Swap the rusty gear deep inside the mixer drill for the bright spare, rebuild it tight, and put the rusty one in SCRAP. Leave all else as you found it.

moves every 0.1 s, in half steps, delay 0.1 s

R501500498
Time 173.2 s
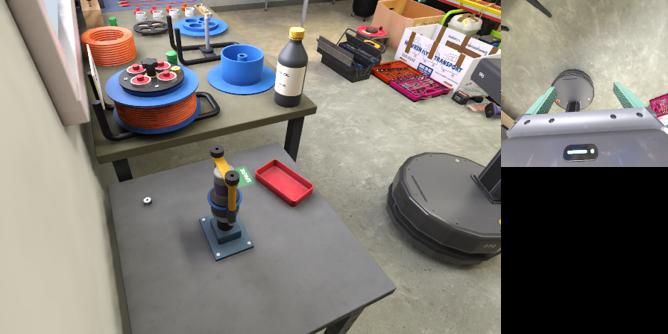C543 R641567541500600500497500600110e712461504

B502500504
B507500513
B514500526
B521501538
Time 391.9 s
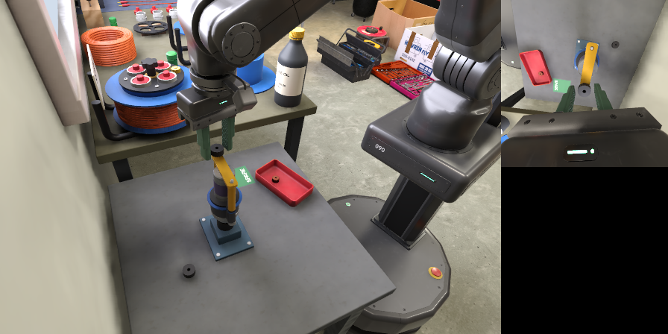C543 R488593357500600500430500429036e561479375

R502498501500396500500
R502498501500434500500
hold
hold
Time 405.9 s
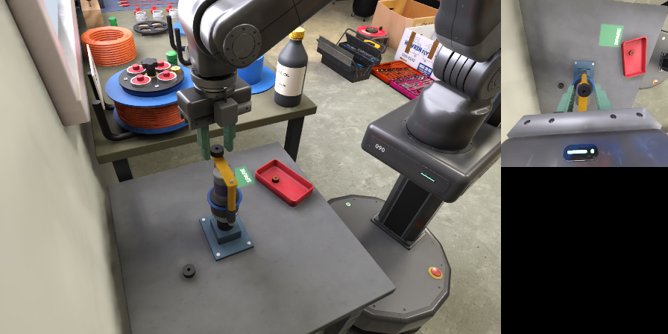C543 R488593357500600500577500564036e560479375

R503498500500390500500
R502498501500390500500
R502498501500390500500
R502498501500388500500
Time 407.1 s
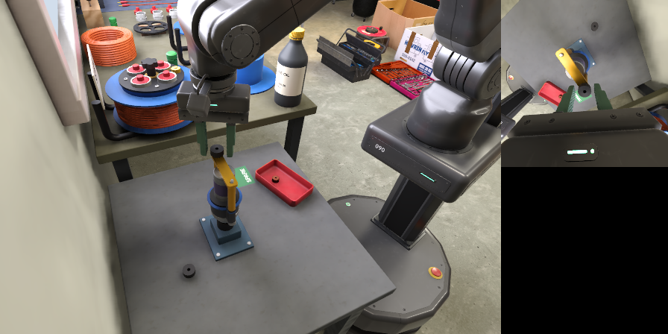C543 R488593357501600500400501493036e560479375

R502498501499390502500
R502498501502390501500
R500498500502390501500
R503498500500388500500
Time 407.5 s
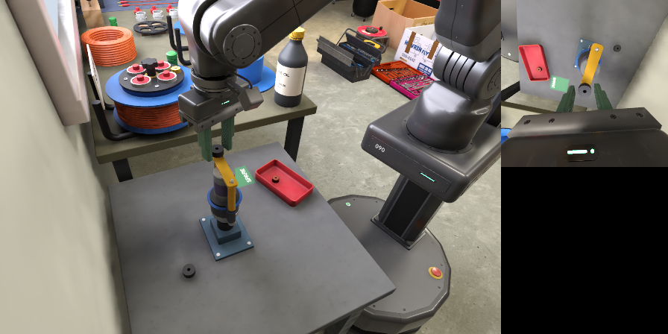C543 R488593357500600500438500422036e561479375

R502498501500414500500
R502498501500460500500
R502500501500490500500
hold
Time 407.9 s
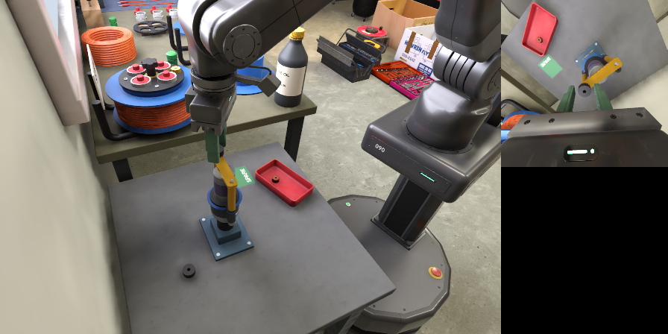C543 R488593357500600500483500401036e560479375

hold
R503498500500500500464
hold
hold
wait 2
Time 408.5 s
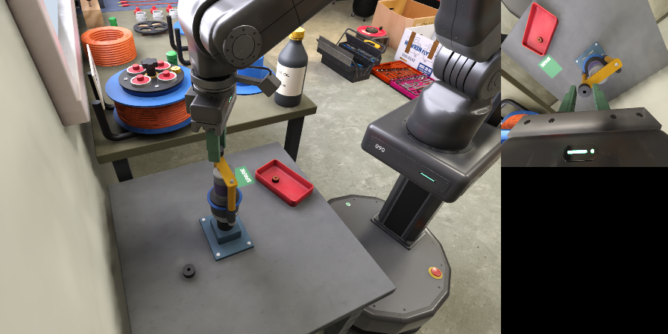C543 R488593357500600500483500401024e560479375

hold
R502498501500526500500
R502498501499570502500
R502498501499600502500
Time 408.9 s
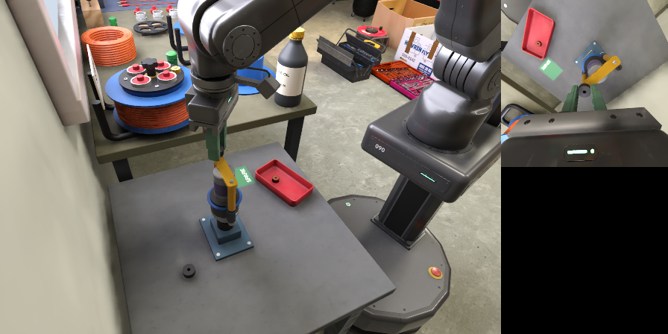C543 R488593357500600500469500405023e560479375

R502498501500608500500
R502498501500610500500
R502498501499612502500
R502498501500612500500
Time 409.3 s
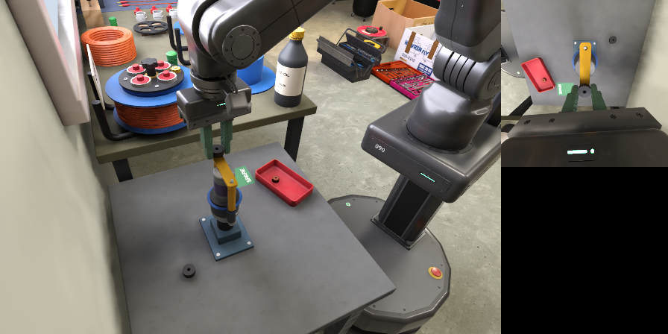C543 R488593357500600500409500458023e560479375

R502498501500610500500
R502498501500610500500
R502498501500610500500
R503498502500610500500
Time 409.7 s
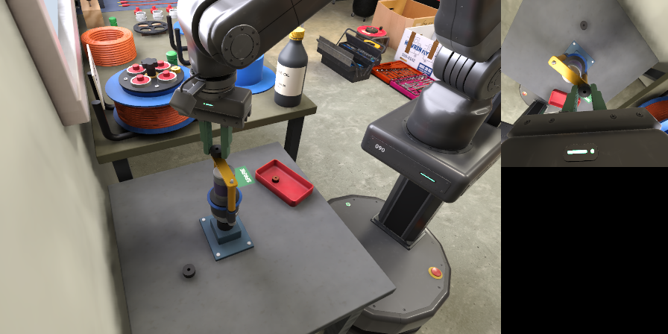C543 R488593357500600500408500539023e560479375

R503498502500612500500
R503498502500612500500
R503498502500610500500
R504498501500610500500
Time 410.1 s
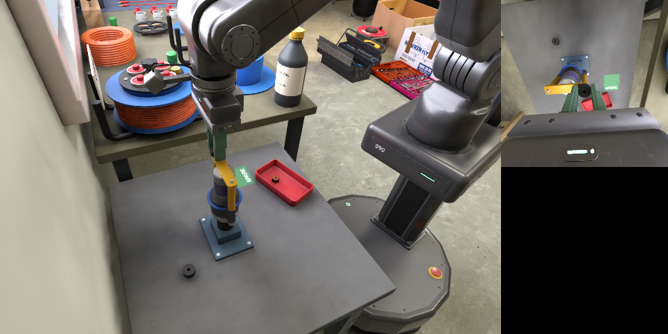C543 R488593357500600500468500595023e560479375

R504498501500610500500
R504498501500610500500
R503498500500612500500
R503498500500612500500
